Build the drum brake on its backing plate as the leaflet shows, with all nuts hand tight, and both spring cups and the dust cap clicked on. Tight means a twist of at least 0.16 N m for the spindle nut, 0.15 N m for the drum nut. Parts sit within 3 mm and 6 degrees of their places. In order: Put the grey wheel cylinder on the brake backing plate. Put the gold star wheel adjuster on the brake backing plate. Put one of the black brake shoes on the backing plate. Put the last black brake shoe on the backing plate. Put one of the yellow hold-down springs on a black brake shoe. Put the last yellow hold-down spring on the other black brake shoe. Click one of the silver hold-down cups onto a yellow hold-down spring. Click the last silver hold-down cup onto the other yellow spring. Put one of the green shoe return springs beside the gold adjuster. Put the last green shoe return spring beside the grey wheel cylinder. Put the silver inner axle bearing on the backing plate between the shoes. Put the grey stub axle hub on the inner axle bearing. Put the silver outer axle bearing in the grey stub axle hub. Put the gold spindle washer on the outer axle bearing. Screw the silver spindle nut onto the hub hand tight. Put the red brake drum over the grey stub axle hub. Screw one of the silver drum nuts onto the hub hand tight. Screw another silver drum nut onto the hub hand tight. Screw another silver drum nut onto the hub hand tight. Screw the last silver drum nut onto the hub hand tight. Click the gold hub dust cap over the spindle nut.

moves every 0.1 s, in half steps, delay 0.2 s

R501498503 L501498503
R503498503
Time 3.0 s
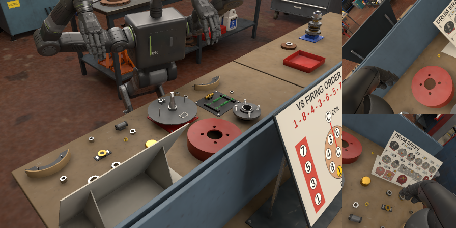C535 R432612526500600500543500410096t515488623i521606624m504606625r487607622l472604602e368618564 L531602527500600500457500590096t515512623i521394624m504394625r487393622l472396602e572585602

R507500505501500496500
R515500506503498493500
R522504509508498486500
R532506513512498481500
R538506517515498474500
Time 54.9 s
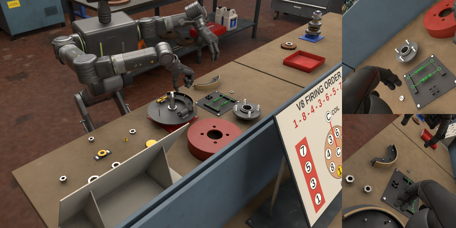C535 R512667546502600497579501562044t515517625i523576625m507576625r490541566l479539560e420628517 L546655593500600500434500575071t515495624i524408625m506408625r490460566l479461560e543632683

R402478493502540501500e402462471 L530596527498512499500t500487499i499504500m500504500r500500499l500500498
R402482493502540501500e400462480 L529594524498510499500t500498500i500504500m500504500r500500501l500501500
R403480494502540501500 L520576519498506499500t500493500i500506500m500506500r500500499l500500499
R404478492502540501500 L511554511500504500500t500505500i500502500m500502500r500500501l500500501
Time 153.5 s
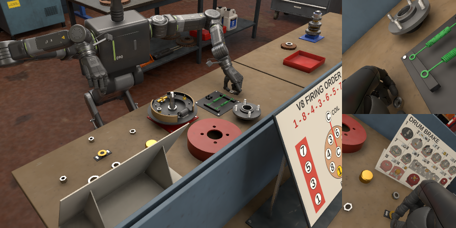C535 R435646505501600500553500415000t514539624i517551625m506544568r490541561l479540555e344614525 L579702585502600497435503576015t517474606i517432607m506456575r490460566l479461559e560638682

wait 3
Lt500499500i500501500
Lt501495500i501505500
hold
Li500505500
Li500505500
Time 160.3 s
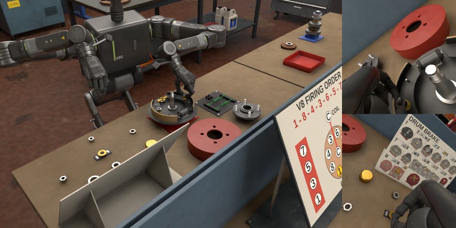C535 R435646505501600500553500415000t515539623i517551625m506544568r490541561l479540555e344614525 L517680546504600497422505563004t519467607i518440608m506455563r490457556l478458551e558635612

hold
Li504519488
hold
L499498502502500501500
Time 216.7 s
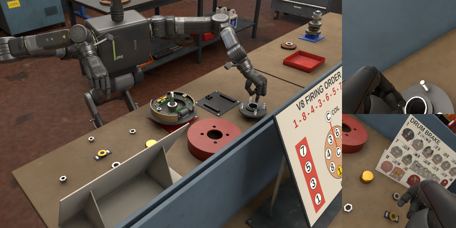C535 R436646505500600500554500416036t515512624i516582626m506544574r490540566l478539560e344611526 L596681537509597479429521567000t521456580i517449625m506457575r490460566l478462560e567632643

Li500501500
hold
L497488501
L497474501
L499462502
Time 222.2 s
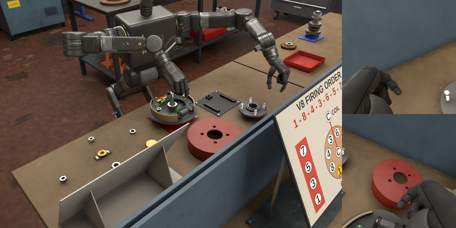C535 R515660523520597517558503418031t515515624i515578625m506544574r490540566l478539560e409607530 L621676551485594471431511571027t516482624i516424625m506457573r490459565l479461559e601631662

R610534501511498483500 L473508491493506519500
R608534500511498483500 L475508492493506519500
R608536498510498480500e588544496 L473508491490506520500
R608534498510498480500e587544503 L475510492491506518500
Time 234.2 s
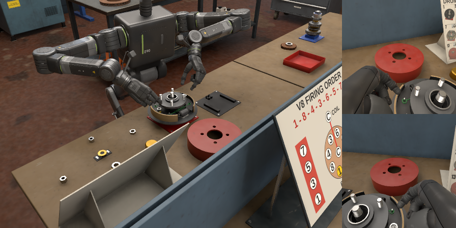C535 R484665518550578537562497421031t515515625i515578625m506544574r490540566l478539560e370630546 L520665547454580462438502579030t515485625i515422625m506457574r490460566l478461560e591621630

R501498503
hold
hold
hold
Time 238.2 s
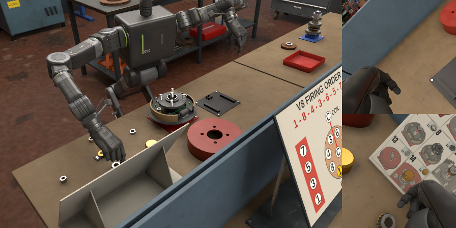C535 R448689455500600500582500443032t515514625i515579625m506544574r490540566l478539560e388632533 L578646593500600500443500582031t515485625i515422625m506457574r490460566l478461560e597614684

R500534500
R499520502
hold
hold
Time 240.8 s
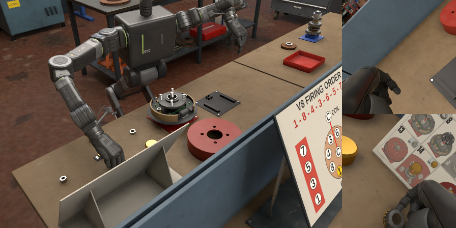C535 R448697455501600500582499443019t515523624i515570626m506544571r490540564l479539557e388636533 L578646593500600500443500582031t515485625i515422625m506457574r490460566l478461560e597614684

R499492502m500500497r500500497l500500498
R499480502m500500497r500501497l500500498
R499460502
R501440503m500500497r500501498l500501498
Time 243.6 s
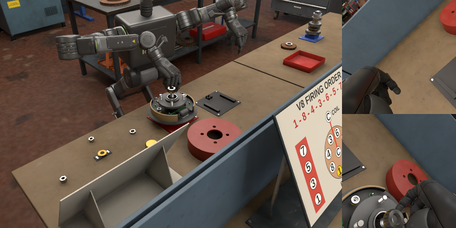C535 R502661532500600500584500446020t516523624i516570626m507545562r490543556l478542551e403611531 L579646594500600500443500582031t515485625i515422625m506457574r490460566l478461560e597615684

hold
hold
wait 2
R498498499
hold
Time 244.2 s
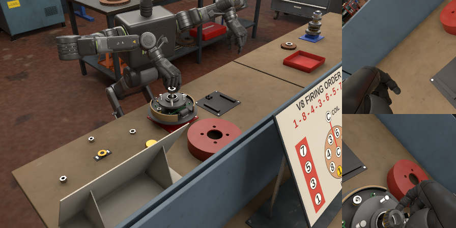C535 R502662533500600500584500446020t516523624i516570626m507545562r490543556l478542551e403611530 L578646593500600500443500582031t515485625i515422625m506457574r490460566l478461560e597615684

hold
R497498501
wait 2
R497500501501500498500
R497502503500500496500
R497506503
R499508502
R499510502t503515497i501484496
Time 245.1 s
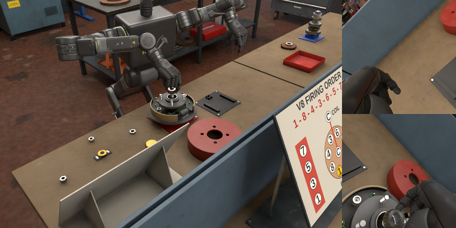C535 R502662532501600500584499446020t516523624i516570626m507545562r490543556l478542551e402612531 L578646593500600500443500582031t515485625i515422625m506457574r490460566l478461560e597615684

R499510502
R497510501
R497510501
R497510501
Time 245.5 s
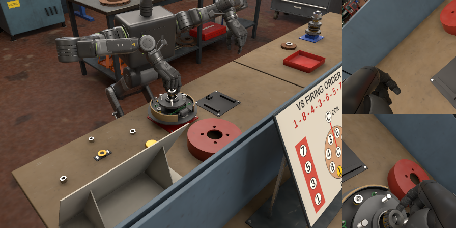C535 R502664533502600500584498446020t517523624i515570626m507545562r490543556l478542551e402613530 L578646593500600500443500582031t515485625i515422625m506457574r490460566l478461560e597615684

R499510502t500516496
R499510502
R499510502
R497510501
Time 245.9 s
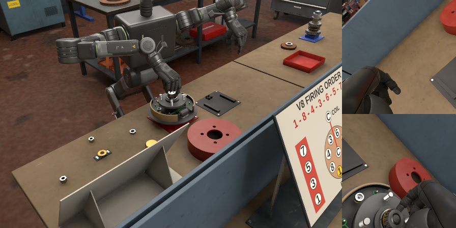C535 R502667533502600500584498446020t517523625i514570625m507545562r490543556l478542551e403614530 L578646593500600500443500582031t515485625i515422625m506457574r490460566l478461560e597615684

hold
hold
R499496502t500515497
hold
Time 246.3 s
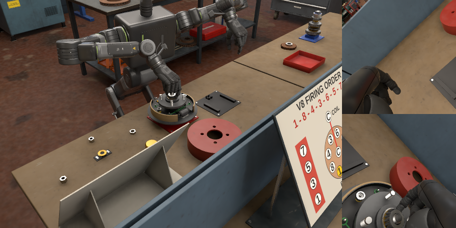C535 R502669532502600500584498446019t516523624i514570626m507545562r490543556l478542551e403615530 L578646593500600500443500582031t515485625i515422625m506457574r490460566l478461560e597615684

hold
hold
hold
hold
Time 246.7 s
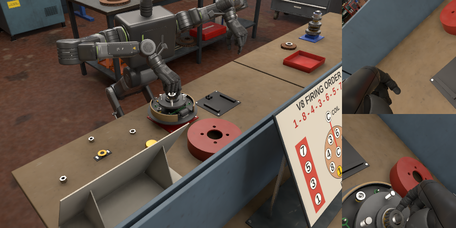C535 R502668533502600500584498446020t516523624i514570626m507545562r490543556l478542551e403615530 L578646593500600500443500582031t515485625i515422625m506457574r490460566l478461560e597615684

Rt500508499i501492499
Rt500501500i500499500
Rt500499500i500501500
Rt500498500i500501500
Rt500498500i500502500
Rt500497500i500502500
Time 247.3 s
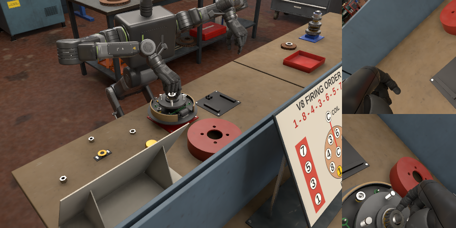C535 R502668533502600500584498446022t515522625i514572626m507545562r490543556l478542551e403615530 L578646593500600500443500582031t515485625i515422625m506457574r490460566l478461560e597615684

Ri500503500m500499505r500498503l501498503
Ri501502500m500498507r500499503l500499503
Rm500499508r500498506l500499504
Rm500500506r500499505l500499502
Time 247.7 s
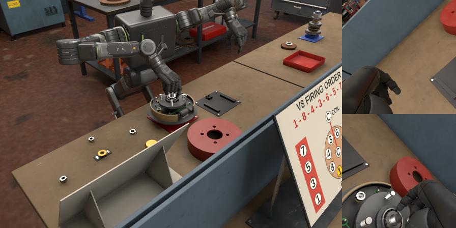C535 R502668533502600500584498446025t515519625i514574626m507545563r490542557l478542552e403615530 L578646593500600500443500582031t515485625i515422625m506457574r490460566l478461560e597615684

Rm500500505r500500504l500500502
Rr500500502l501498503
R497494501r500500502
R497484501l501499503
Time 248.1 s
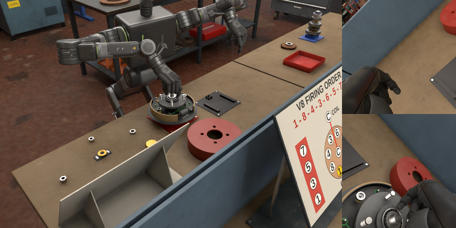C535 R502668533502600500584498446026t515518625i515575626m507543573r490541563l478540556e403615530 L578646593500600500443500582031t515485625i515422625m506457574r490460566l478461560e597615684

R499472502r500500502
R499464502
R499468502
R497482501
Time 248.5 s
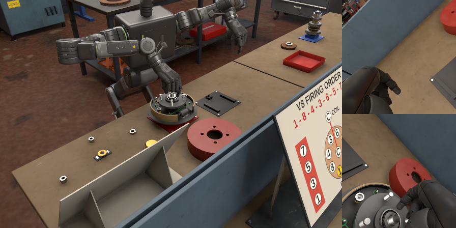C535 R502666533502600500584498446026t515518625i515575626m507543574r490541566l479539559e402614530 L578646593500600500443500582031t515485625i515422625m506457574r490460566l478461560e597615684

hold
hold
hold
R480494486t500498500i500502500
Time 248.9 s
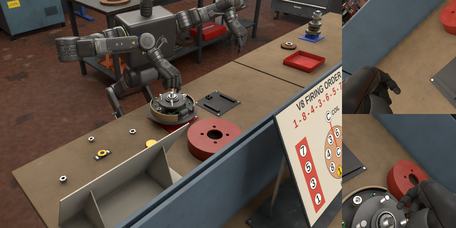C535 R502662533502600500584498446026t515518625i515575626m507543574r490541566l479539559e402613530 L578646594500600500443500582031t515485625i515422625m506457574r490460566l478461560e597615684

R459492467
R433492445
R419494433e421522531
R409496425501502503500e419524535
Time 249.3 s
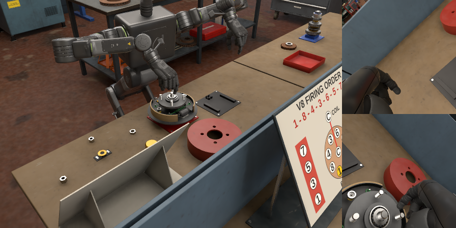C535 R497661528502600500584498446028t515517625i515577626m507543574r490541566l479539560e398614531 L579646594500600500443500582031t515485625i515422625m506457574r490460566l478461560e597615684

R409496425
R407498424
R409500425
R410506423
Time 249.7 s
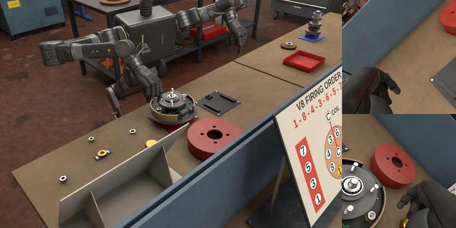C535 R480661513501600500584499445029t515517625i515577626m507543574r490541566l479539560e383620538 L578646593500600500443500582031t515485625i515422625m506457574r490460566l478461560e597614684

R410512423
R409522425499502502500
R411526426
R415532427
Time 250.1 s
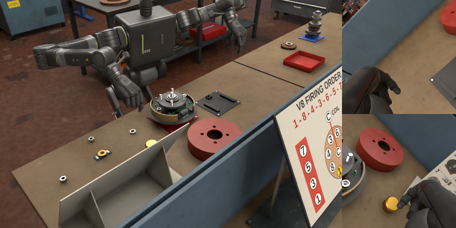C535 R462663498501600500583499445029t515517625i515577626m507543574r490541566l479539560e373626544 L578646593500600500443500582031t515485625i515422625m506457574r490460566l478461560e597614684

R415532427500502500500
R416536430
R419544433
R433564445499500502500
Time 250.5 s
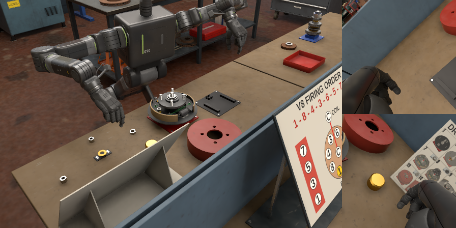C535 R444669483501600501583500444029t515517625i515577626m507543574r490541566l479539560e368630548 L578646593500600500443500582031t515485625i515422625m506457574r490460566l478461560e597614684

R454580460
R474578479e501506496
R490560494e501502496
R500530500
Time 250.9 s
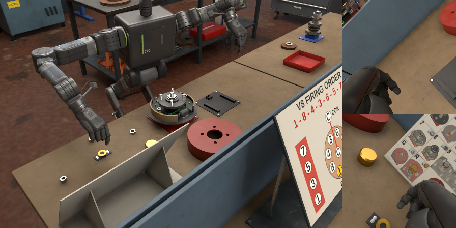C535 R432683472500600501583500444029t515517625i515577626m507543574r490541566l479539560e368632548 L578646593500600500443500582031t515485625i515422625m506457574r490460566l478461560e597614684

R501510503
hold
hold
hold
hold
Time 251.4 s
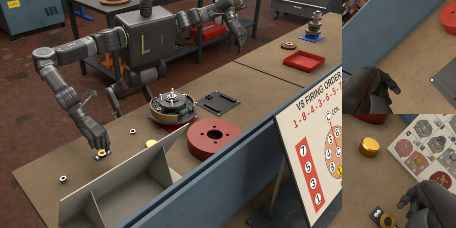C535 R431689472500600500583500444029t515517625i515577626m507543574r490541566l479539560e368633548 L578646593500600500443500582031t515485625i515422625m506457574r490460566l478461560e597615684

hold
R503496503
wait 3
R501512503500502500500
R501528503
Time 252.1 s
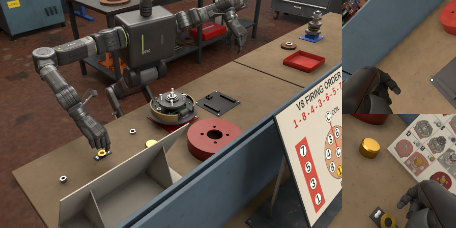C535 R432689472500600500583500444029t515517625i515577626m507543574r490541566l479539560e368633548 L578646593500600500443500582031t515485625i515422625m506457574r490460566l478461560e597615684

R501536503
R501532503498500499500
R501518503
hold
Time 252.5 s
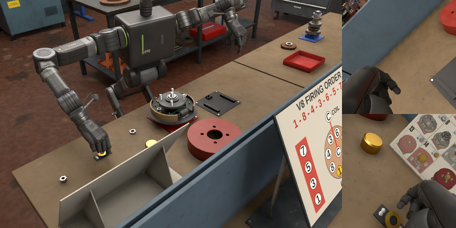C535 R432694472500600500582500443029t515517625i515577626m507543574r490541566l479539560e368633547 L578646593500600500443500582031t515485625i515422625m506457574r490460566l478461560e597615684

hold
hold
Rt500506500i500493500
hold
Rt500506500i500493500
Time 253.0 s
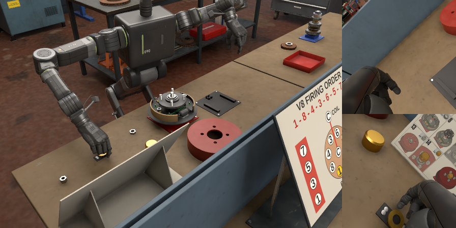C535 R432696472500600500582500443028t515517625i515577626m507543574r490541566l479539560e368634547 L578646593500600500443500582031t515485625i515422625m506457574r490460566l478461560e597615684

Rt500505500i500492500
Rt500505500i500493500
Rt500502499i500496499
Rt500506498i501493497m500500499r500500499l500500499
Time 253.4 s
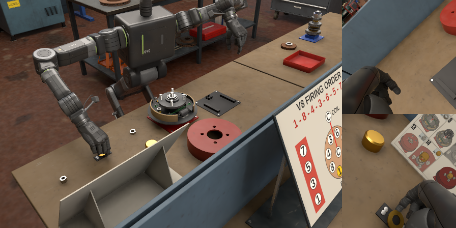C535 R432696472500600500582500443018t515523625i515569626m507543574r490541566l479539560e368634547 L578646593500600500443500582031t515485625i515422625m506457574r490460566l478461560e597615684

Rt500510498i501490497m500500497r500500497l501500497
hold
Rt501509498m500500497r500500497l501501497
Rm500500497r500500497l501500497
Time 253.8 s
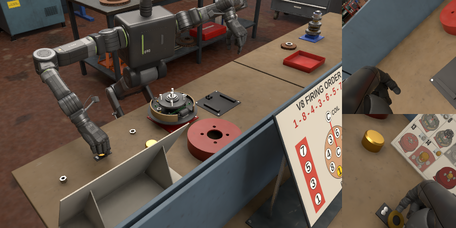C535 R432696472500600500582500443017t515524624i515567625m507543573r490541565l479539558e368634547 L578646593500600500443500582031t515485625i515422625m506457574r490460566l478461560e597615684

Rm500500497l500500498
Rm500500497r500500497l500500498
R502496501
R502486501m500500497r500501497l500501498
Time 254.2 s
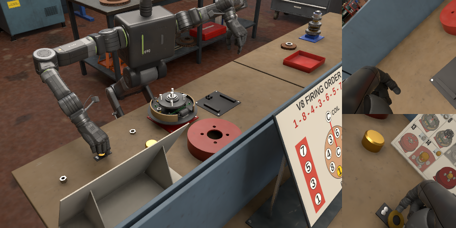C535 R432696472500600500582500443016t515524624i515567626m507543569r490540561l479539555e368634547 L578646593500600500443500582031t515485625i515422625m506457574r490460566l478461560e597615684

R500472500
R499452502m500500497r500501497l500501498
R500434504
R509412510
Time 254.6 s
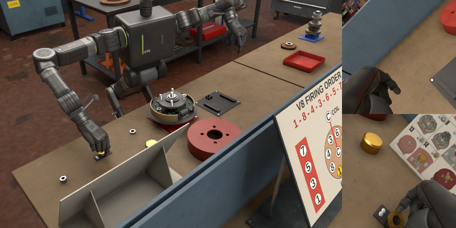C535 R432693472500600500582500443017t515524624i515567626m507543565r490541558l479540552e368634548 L578646593500600500443500582031t515485625i515422625m506457574r490460566l478461560e597615684

R520402519m500501499r500501499l500501499
R542408536
R561422552
R574440564e505484493
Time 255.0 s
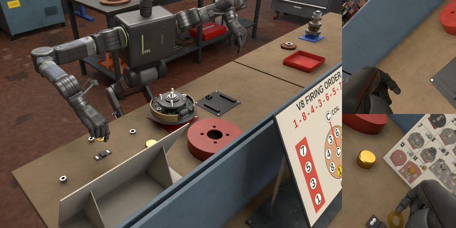C535 R435676475501600499582499443017t515524624i515567626m507544563r490542556l478541551e367632549 L578646593500600500443500582031t515485625i515422625m506457574r490460566l478461560e597615684

R580452569e512482487
R583458572500498500500e516480487
R585460573e525482482
R585460573500498500500e530478478
